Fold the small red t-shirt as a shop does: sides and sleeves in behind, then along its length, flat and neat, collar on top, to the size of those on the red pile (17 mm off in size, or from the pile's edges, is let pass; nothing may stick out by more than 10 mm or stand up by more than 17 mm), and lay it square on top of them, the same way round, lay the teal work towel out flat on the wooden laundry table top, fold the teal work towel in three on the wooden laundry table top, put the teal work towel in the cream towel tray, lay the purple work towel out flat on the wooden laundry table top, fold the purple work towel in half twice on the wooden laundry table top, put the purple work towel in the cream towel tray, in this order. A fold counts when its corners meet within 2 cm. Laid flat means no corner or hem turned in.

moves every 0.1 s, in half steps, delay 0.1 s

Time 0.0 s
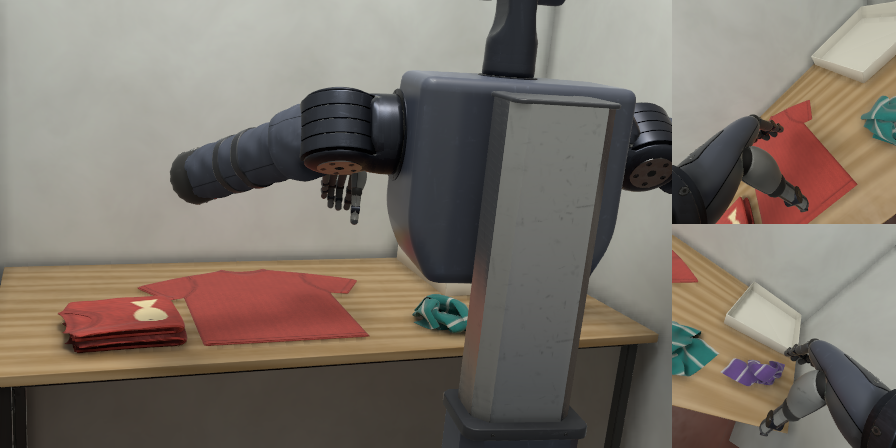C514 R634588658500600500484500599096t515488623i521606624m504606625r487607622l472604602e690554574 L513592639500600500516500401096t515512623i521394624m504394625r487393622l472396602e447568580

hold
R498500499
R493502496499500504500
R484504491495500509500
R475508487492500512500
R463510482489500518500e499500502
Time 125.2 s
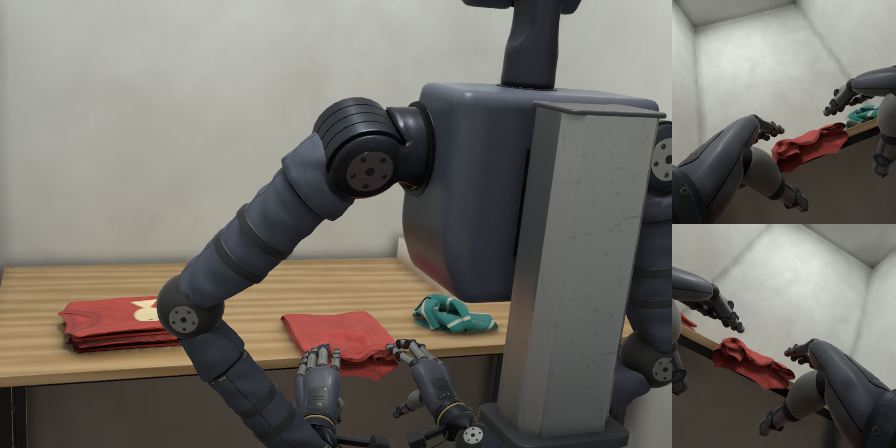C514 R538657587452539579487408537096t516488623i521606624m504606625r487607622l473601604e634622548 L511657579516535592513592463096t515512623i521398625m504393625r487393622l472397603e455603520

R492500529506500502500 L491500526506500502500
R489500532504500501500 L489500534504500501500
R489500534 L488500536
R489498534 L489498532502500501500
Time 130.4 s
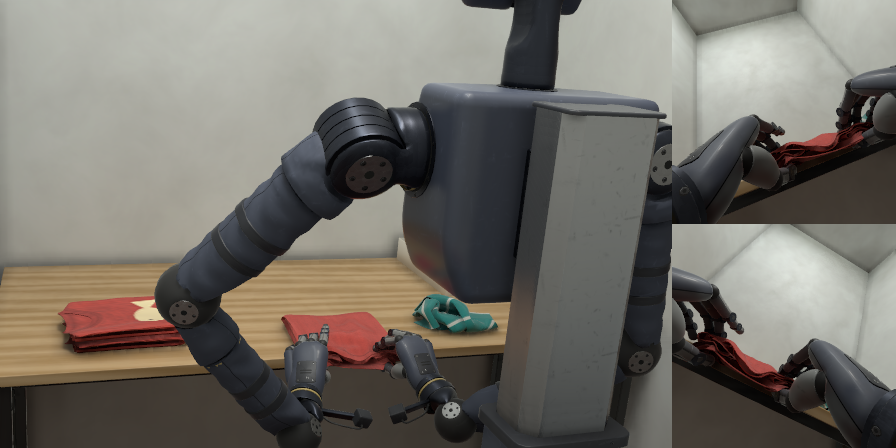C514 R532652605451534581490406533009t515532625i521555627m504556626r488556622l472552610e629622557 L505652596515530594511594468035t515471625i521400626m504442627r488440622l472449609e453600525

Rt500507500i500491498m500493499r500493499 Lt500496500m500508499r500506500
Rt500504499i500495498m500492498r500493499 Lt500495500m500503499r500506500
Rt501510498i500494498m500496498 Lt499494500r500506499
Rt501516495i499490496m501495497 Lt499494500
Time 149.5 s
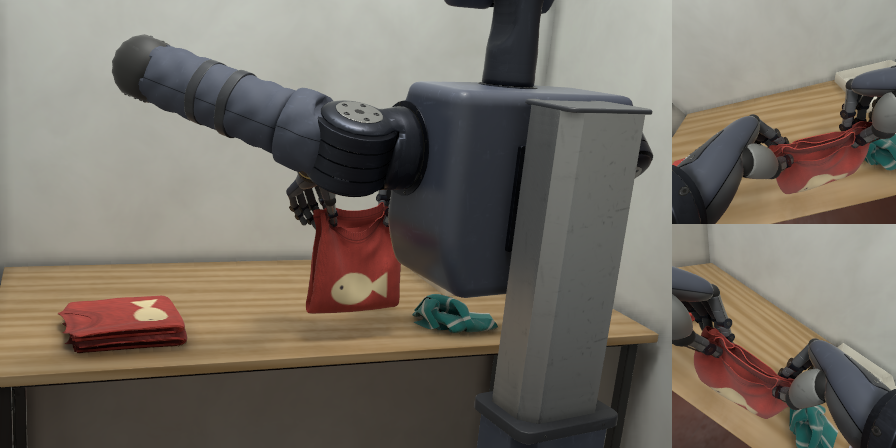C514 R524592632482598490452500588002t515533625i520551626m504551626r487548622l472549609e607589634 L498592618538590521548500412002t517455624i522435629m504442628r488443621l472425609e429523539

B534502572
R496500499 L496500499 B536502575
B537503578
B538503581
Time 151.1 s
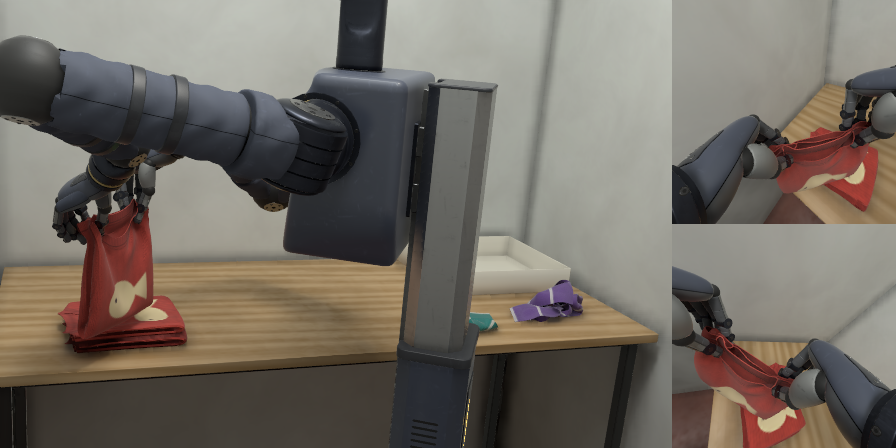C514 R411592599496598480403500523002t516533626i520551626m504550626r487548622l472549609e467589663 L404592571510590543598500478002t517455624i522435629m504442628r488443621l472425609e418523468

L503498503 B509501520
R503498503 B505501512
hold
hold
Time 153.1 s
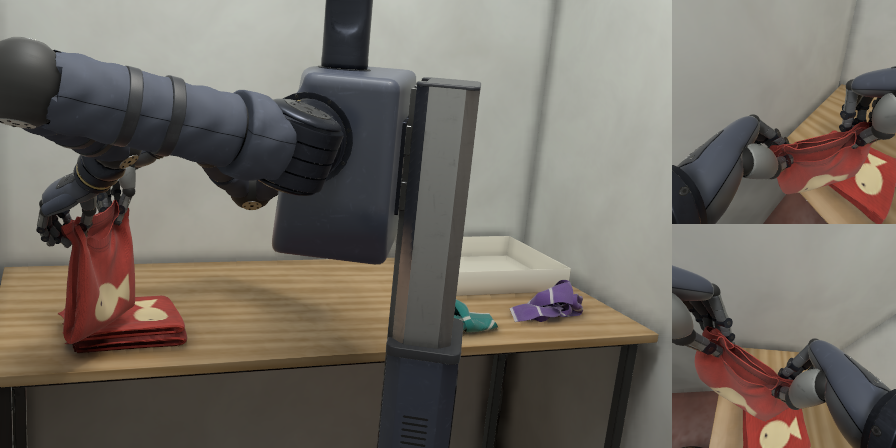C514 R407592598498598480401501515002t516533626i520551626m504550626r487548622l472549609e463588665 L402592569507590543599499486002t517455624i522435629m504442628r488443621l472425609e417523468

R510500525499492498500 L518498526500492500500
R511500530498492499500 L521500529498492499500
R512500530500492500500 L523500531499492498500e482494551
R512500530501490498500 L523500531501490498500e483494549
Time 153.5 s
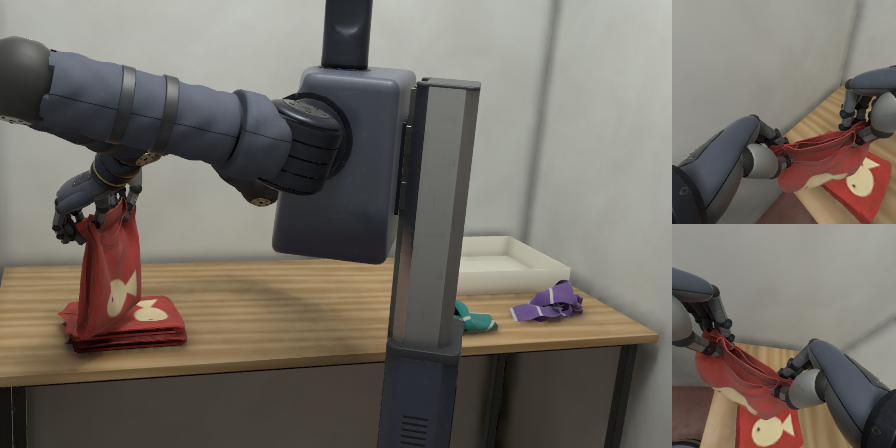C514 R409592604500598479400501509002t516533626i520551626m504550626r487548622l472549609e469587671 L407592575505590543600498491002t517455624i522435629m504442628r488443621l472425609e413523477

R512500530501490498500 L523500529501490498500
R511500530499490498500 L523502529501490498500
R513500528499490498500 L523500529501490498500
R513500528501490498500 L523500529501490498500
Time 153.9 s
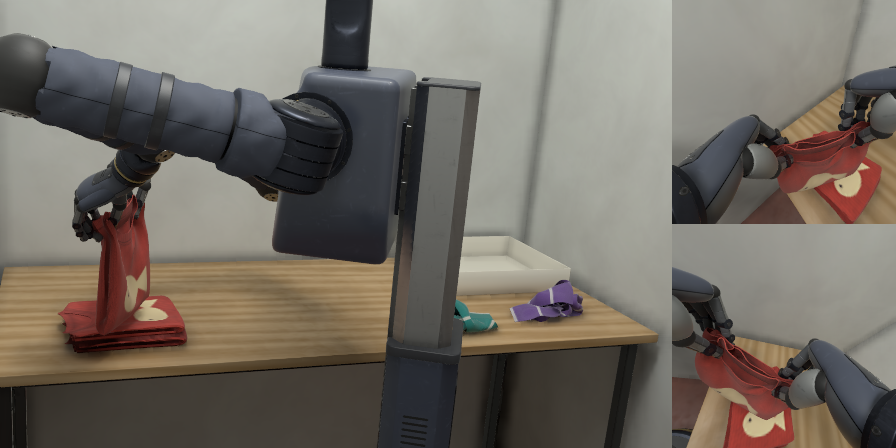C514 R411592609503598479400503502002t516533626i520551626m504550626r487548622l472549609e474586675 L411592581504590544600497498002t517455624i522435629m504442628r488443621l472425609e410523485

R513502528501490498500 L523500529499492498500
R513502528501490498500 L526502528499492498500e494496554
R513500528501492498500 L526500528501490498500
R514500526499492498500 L524500527501490498500
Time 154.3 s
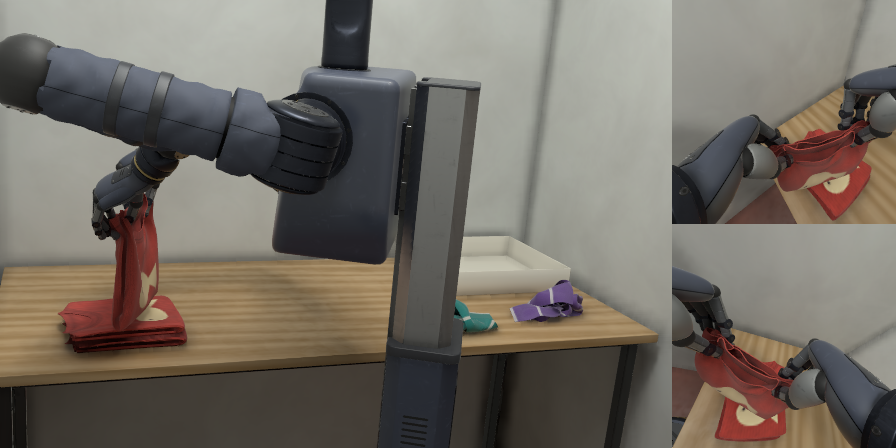C514 R415592616506598480400504495002t516533626i520551626m504550626r487548622l472549609e482583682 L417592588502590544600495506002t517455624i522435629m504442628r488443621l472425609e408524499

R514500526499490498500 L524500527501490498500
R514502526501488498500 L526502528501490498500e495520548
R514502526501488498500 L526502528501490498500e494538546
R514504525501490496500 L526504528501488496500e494552544
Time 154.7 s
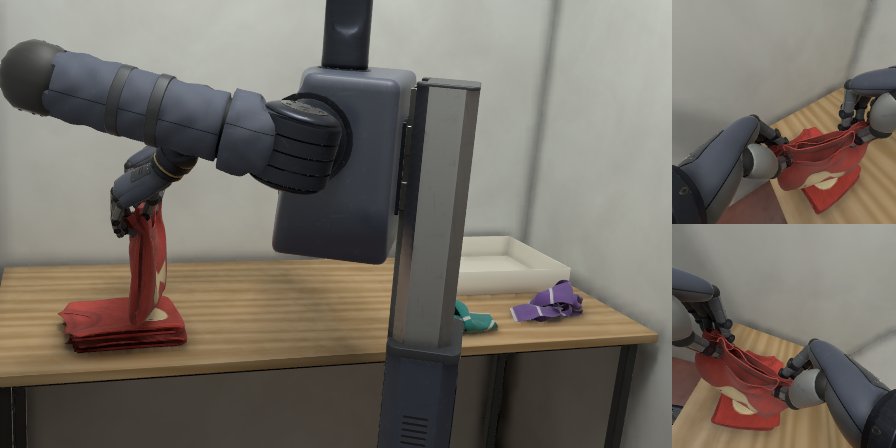C514 R418593622509598480401506486002t516533626i520551626m504550625r487548622l472549609e489579686 L422593594500590544599494514002t517455624i522435629m504442628r488443621l472425609e407528510

R512504524501490496500 L526504528501488496500e498550545
R514506525501488496500 L526506526501488496500e502536546
R514504525501488496500 L524506525501490498500
R514504525501488496500 L526506526501490498500
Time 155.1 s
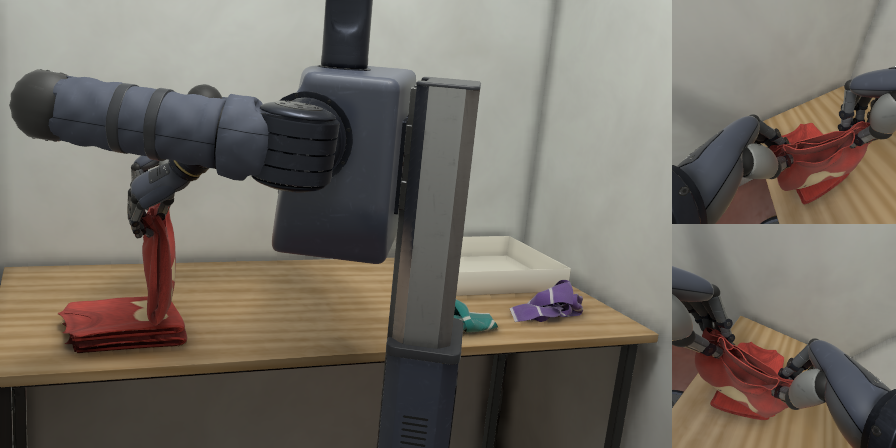C514 R421594627513597482403509478002t516533626i520551626m504550625r487548622l472549609e495576689 L427594599498589545597491522001t517455624i522435629m504442628r488443621l472425609e407536520

R515508523501488496500 L528508526501488496500
R515508523501490498500 L526506526501488496500e509532544
R515508523501490496500 L525508523501490496500e510546538
R515506521501488496500e520484510 L525508523501490498500e513552537
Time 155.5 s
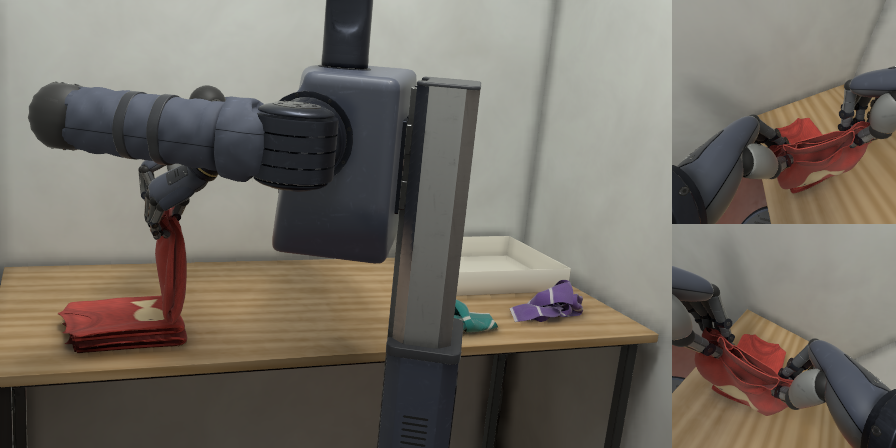C514 R424595632516597483405511471002t516533626i520551626m504550625r487548622l472549609e499573691 L432595604497589545595489529001t517455624i522435629m504442628r488443621l472425609e409540527

R512506518501490498500 L523506521501490498500e513546535
R510506515501492498500 L520506518501492498500e514534531
R509506511501494498500 L517506513501494498500
R508502508501494498500 L512504509502494499500
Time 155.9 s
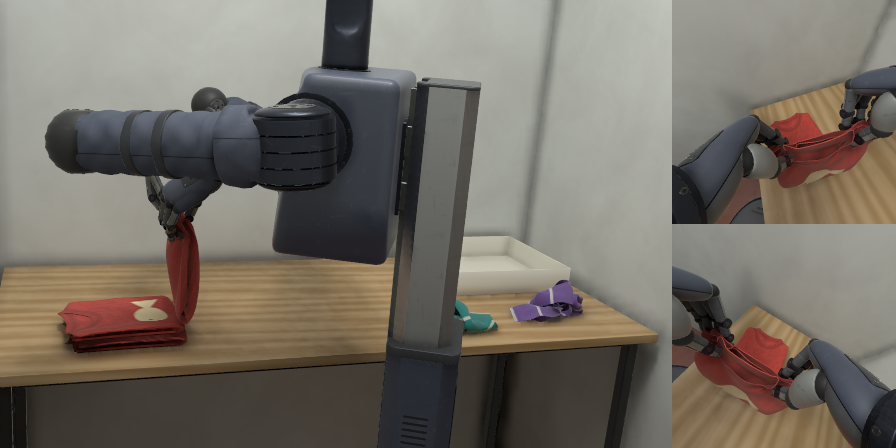C514 R427597636519597485408513464002t516533626i520551626m504550625r487548622l472549609e504570693 L437597609496589545593487536001t517455624i522435629m504442628r488443621l472425609e412550536

R505502505 L509502506
R503502503 L505502504500498500500
hold
hold
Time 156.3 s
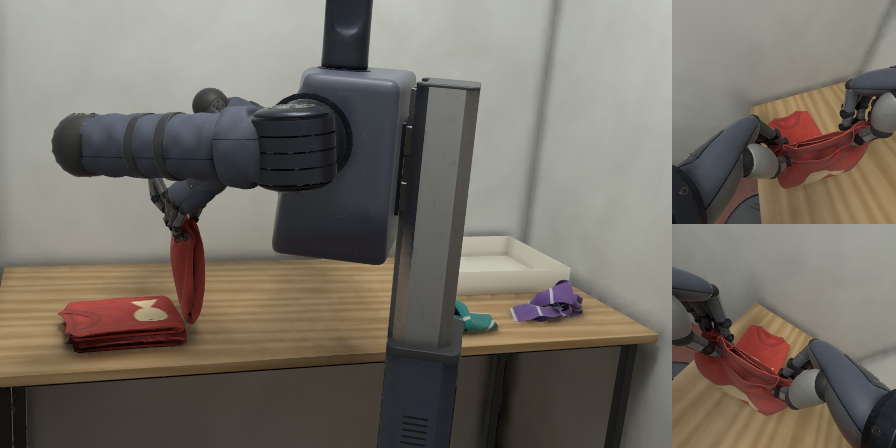C514 R427597637520597486408514463002t516533626i520551626m504550625r487548622l472549609e505569694 L438597610495589545592486537001t517455624i522435629m504442628r488443621l472425609e413551538

hold
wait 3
R498502499 L500500500
R498504499501500498500 L498502499501500498500
R496506499 L494506498
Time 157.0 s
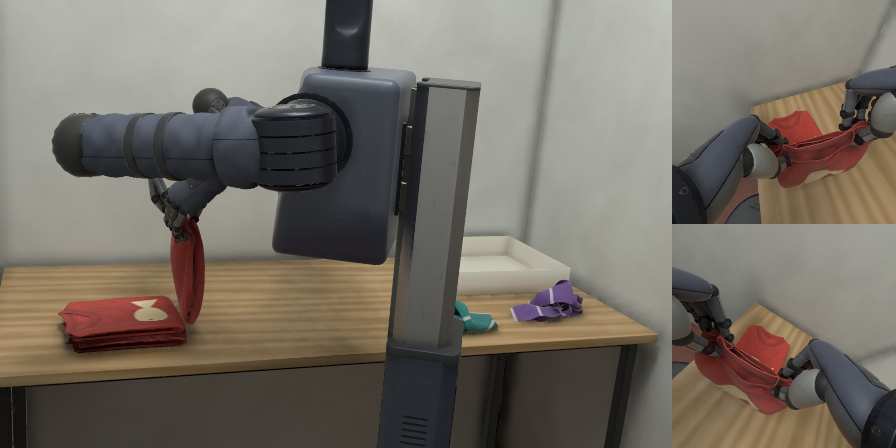C514 R427598637520597486408514463002t516533626i520551626m504550625r487548622l472549609e505570693 L438597610495589545592486537001t517455624i522435629m504442628r488443621l472425609e413551538

R493508496501498498500 L493510496501500498500
R489512495503498497500 L491514495501500496500
R487514494503500497500 L487516494502500494500e496526478
R483516493502502494500 L482514491504500495500e497536472
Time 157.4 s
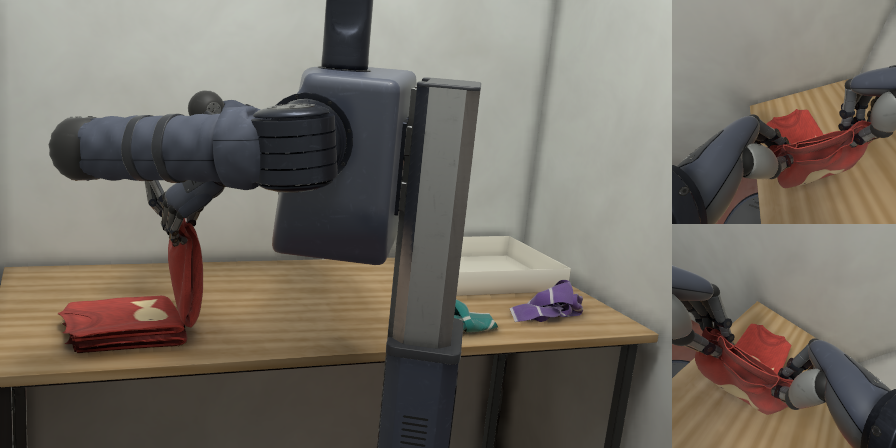C514 R426600636523597487409516462002t516533626i520551626m504550625r487548622l472549609e501573692 L437600610497589546591484537001t517455624i522436629m504442628r488443621l472425609e412554534

R478516490502500492500 L478514490504500495500e494528467
R472512488504500493500 L474514489504500493500e492518462
R471510486505500491500 L470512488505500491500
R469512485505500491500 L469512485503500490500
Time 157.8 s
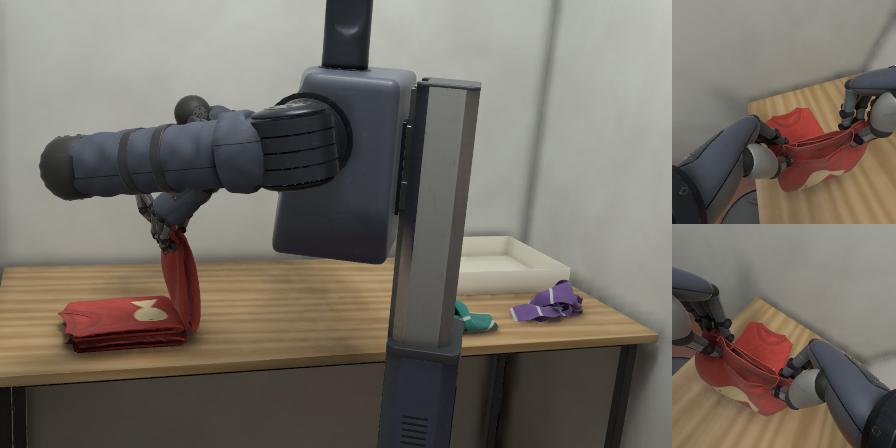C514 R421603634528595489410522463002t516533626i520551626m504550625r487548622l472549609e492577688 L432603608502588548590478537001t517455624i522436629m504442628r488443621l472425609e411559526

R469512485505500491500 L469512485503500490500
R470512488505500491500 L470512488505500491500
R470514488505500491500 L470514488505500491500
R472516488504500493500 L472516488505500491500
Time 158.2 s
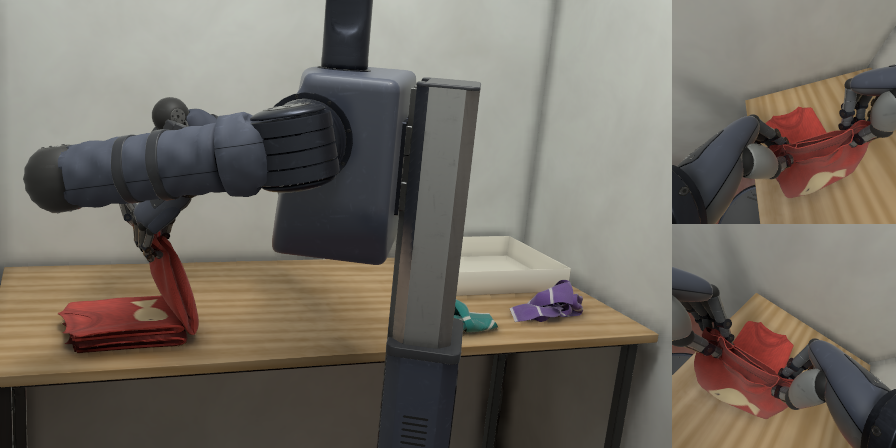C514 R414606632535593491412530464002t516533626i520551626m504550625r487548622l472549609e482581683 L425606605508586551589471536001t517455624i522436629m504442628r488443621l472425609e409561517

R472518488504500493500 L473518486504500493500
R472520488504500493500 L473520486502500492500
R472520488504500495500 L474520489502498492500
R474522489502500492500 L474520489504498493500e500504471
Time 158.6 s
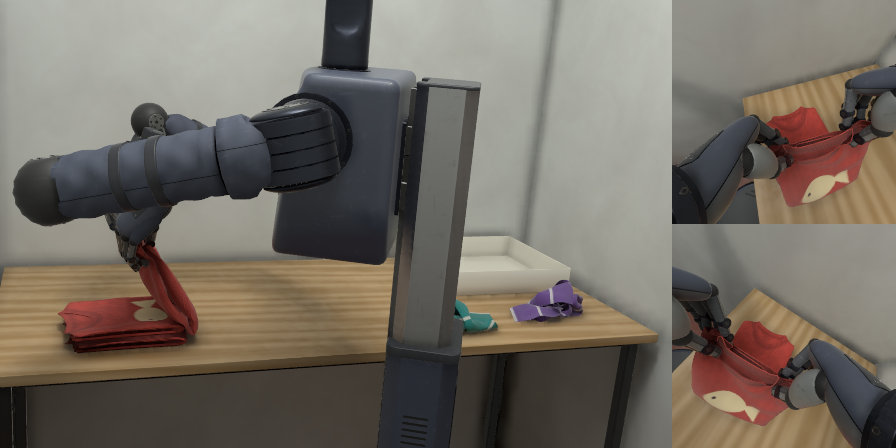C514 R409609630540592494413535465002t516533626i520551626m504550625r487548622l472549609e476582680 L420609603513584552587465535001t517455624i522436629m504442628r488443621l472425609e409563512

R476520489502500492500 L474522489504500493500
R476522489504500493500 L476522489502500492500
R476522489504500495500 L478524490502500492500
R478524490504500495500 L478524490504500493500
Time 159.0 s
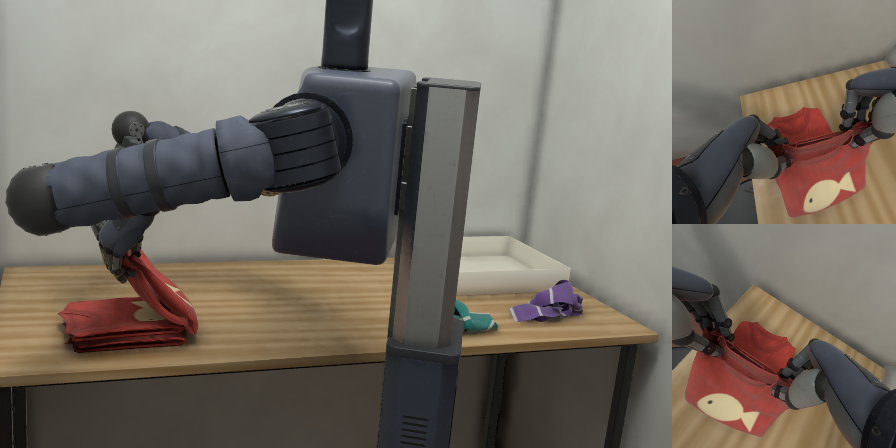C514 R403615627545589496416541466002t516533626i520551626m504550625r487548622l472549609e468584674 L414615600518582554584459535001t517455624i522436629m504442628r488443621l472425609e409565504

R480524490504500493500 L478524490504500493500
R479526492504500493500 L480524490504500495500
R479526492502500494500 L479526492504500495500
R482528491502500494500 L479528492502500492500
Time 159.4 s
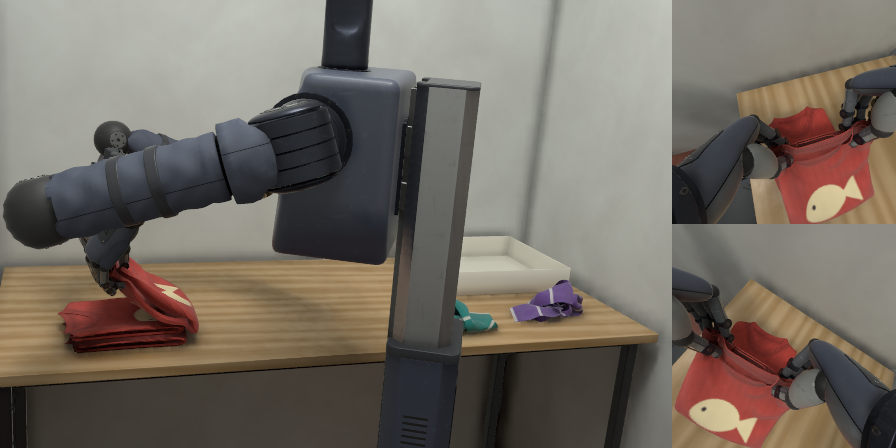C514 R399620625550587498418546467002t516533626i520550626m504550625r487548622l472549609e463585669 L410620598522580556582454533001t517455624i522436629m504442628r488443621l472425609e411568500

R482528491504500493500 L482528491502500492500
R481528493504500493500 L484528491504500495500
R483530493504500495500 L483530493504500495500
R485530494504500495500 L483530493502500494500e505506491
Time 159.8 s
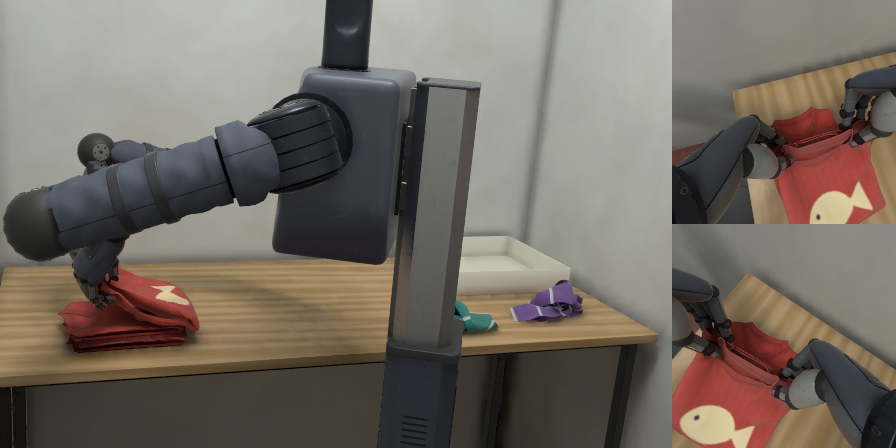C514 R395626624555584500421552468002t516533626i520550626m504550625r487548622l472549609e459585664 L406626597526577558580449532001t517455624i522436628m504442628r488443621l472425609e412572497

R486530492502500494500 L483528493502500494500e502502492
R485528494501500496500 L487528494502500494500
R487528494503500497500 L489528493502500494500
R491522495 L489524495503498497500
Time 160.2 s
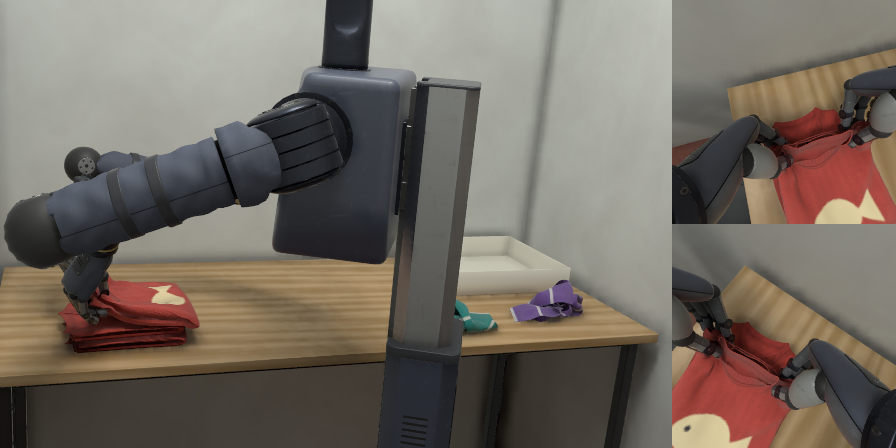C514 R392632622558582501423555468002t516533626i520550626m504550625r487548622l472549609e456586660 L403632596529575559578445532001t517455624i522436628m504442628r488443621l472425609e413572496

R493520496501500498500 L491520495
R494516498501500498500 L495516496501500498500
R495512496 L497512497
R496508499 L496508499
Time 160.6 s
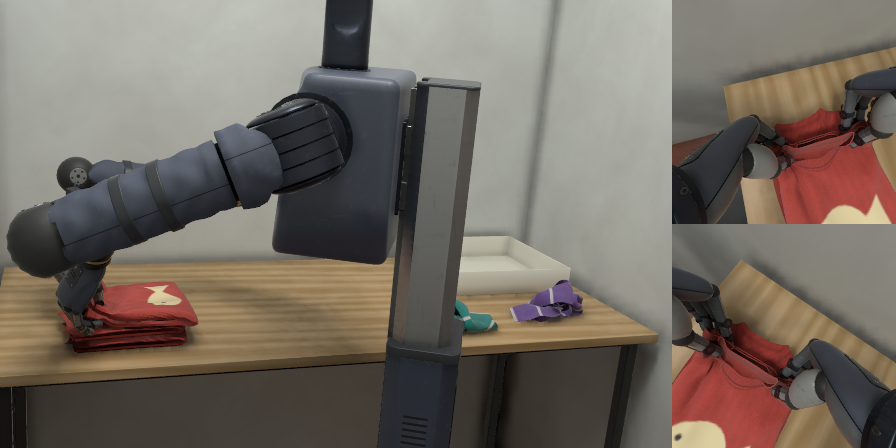C514 R390636622559581502424557469002t516533626i520550626m504550625r487548622l472549609e454586657 L401636595531574560576443531001t517455624i522436628m504442628r488443621l472425609e414575495

R498506499501500498500 L498506499
Lr499498501
Lr499497501
Lr499496502
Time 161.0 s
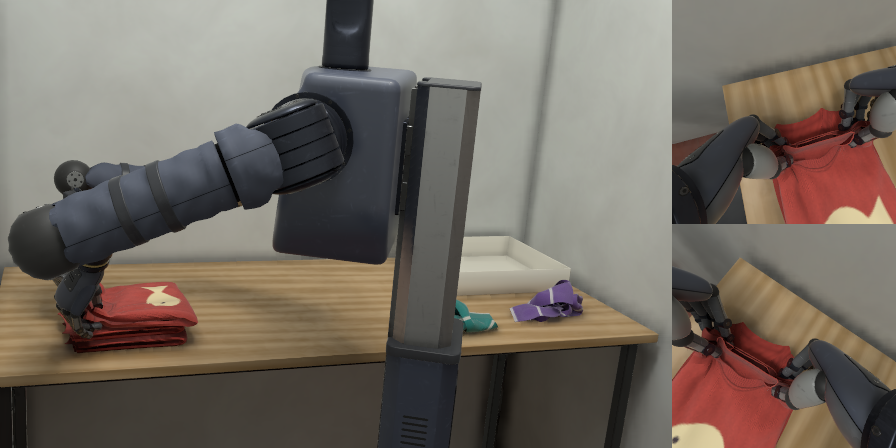C514 R390638622560580502424557469002t516533626i520550626m504550625r487548622l472549609e453586656 L401637595531574560576443531001t517455624i522436629m504442628r487443621l472425609e414575495

hold
Lr499495502
R498500499 L498502499501500498500l500501500
R496502499501500498500 L496502499r500496501
R495502496 L495504496501500496500
R493502496503500497500 L491504495503500497500r501497500
